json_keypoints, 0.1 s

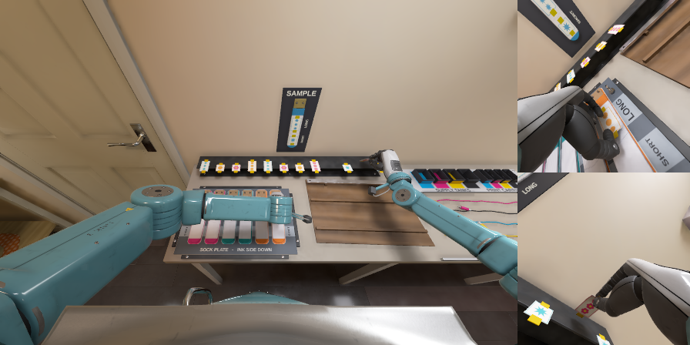R 602 -458 131, 77 -1 -64, 63 -12 76, 0, tips 15 38 124, 17 50 125, 6 44 66. L 418 -68 19, -6 0 -100, -100 0 6, 17, tips 17 -24 106, 17 -67 106, 6 -44 72. Base. Head 0 50. Camera 108 0 627, 64 0 -76, 0 -100 0
{"right": {"points": [510.0, -457.0, 207.6, 595.9, -457.0, 123.1, 608.5, -459.5, 138.4], "thumb": [15.4, 38.3, 123.6], "index": [16.8, 49.9, 125.2], "middle": [6.1, 43.6, 66.3]}, "left": {"points": [425.4, -67.9, 138.5, 399.8, -67.6, 19.8, 436.3, -67.7, 17.6], "thumb": [17.2, -23.9, 105.8], "index": [17.4, -67.3, 106.1], "middle": [6.0, -43.5, 72.2]}, "base": [0.0, 0.0, 0.000], "head": [0.001, 0.872]}

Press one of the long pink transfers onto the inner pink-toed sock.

{"right": {"points": [512.4, -457.0, 206.2, 598.0, -457.0, 121.5, 610.7, -459.5, 136.7], "thumb": [16.1, 42.0, 122.8], "index": [17.1, 48.6, 124.3], "middle": [6.1, 43.7, 66.2]}, "left": {"points": [444.9, -65.2, 133.6, 423.2, -64.6, 14.3, 458.0, -64.5, 13.0], "thumb": [16.9, -27.0, 105.2], "index": [17.2, -66.7, 106.3], "middle": [6.0, -43.5, 71.1]}, "base": [0.1, 0.0, 0.000], "head": [0.000, 0.871]}
